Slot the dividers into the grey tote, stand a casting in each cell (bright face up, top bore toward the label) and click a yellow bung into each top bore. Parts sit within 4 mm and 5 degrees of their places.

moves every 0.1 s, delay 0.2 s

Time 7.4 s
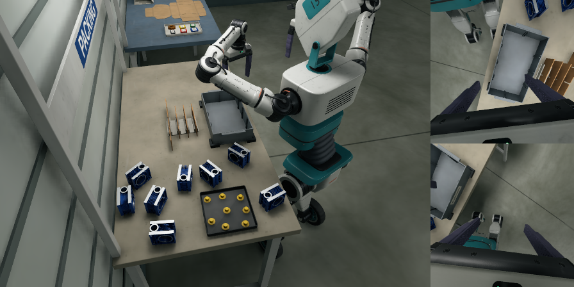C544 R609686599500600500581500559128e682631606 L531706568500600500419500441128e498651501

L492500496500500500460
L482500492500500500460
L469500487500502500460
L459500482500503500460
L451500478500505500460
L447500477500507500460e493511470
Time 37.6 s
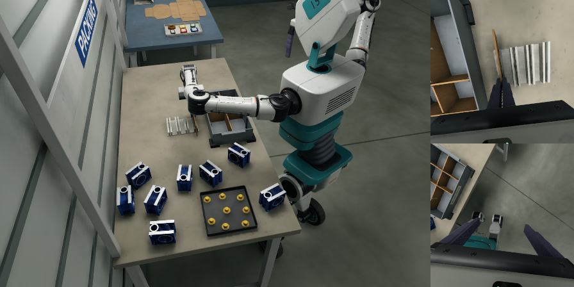C544 R609686599500600500581500559128e682631606 L474754557500600500402500480003e489679484

L500487500
L500473500e501489498
L500459500e502482498
L501453499
L503457499500499500500
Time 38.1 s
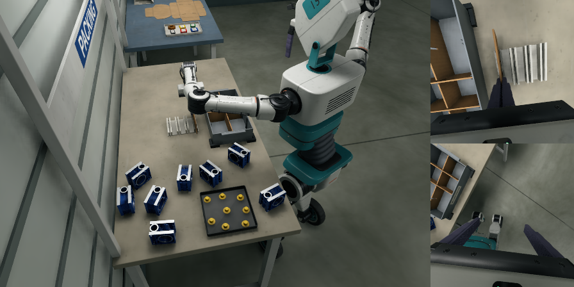C544 R609685599500600500581500559128e682631606 L474746557500600500402500480003e489674484

L511468495500492500500
L523481488500481500500
L531491485501470500500
L533496484501463500500e502498479
L532499484501459500500e503496481
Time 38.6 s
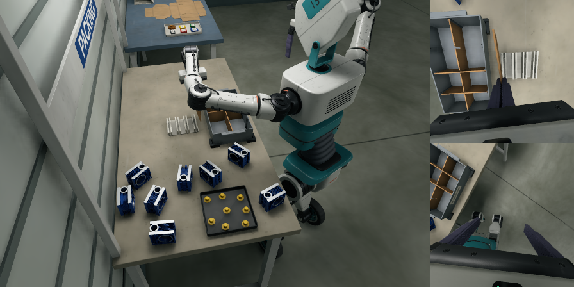C544 R609686599500600500581500559128e682631606 L479728555499600501406500466003e490670480

L531500485501458500500
L531500484501458500500
L531501484500458501500
L532502484500458501500
L534504483500459500500
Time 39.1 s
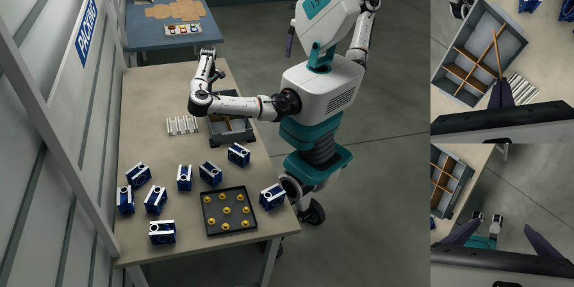C544 R609685599500600500581500559128e682631606 L496727545496600502455500411003e491669470

L531507484500467500500e501498494
L524511487500480500500e501499496
L516511492500491499500e501500497
L507506496500497499500e501500499
Le500502500
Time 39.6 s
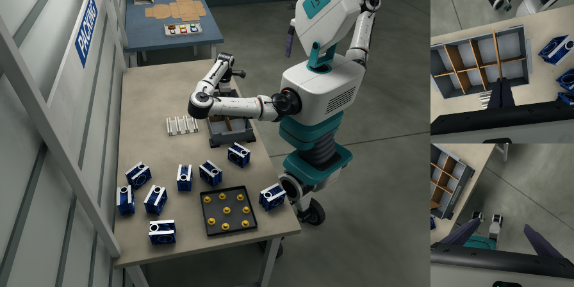C544 R609686599500600500581500559128e682631606 L513731536493600499518500402003e491669466

hold
hold
hold
L500502501
L500504501
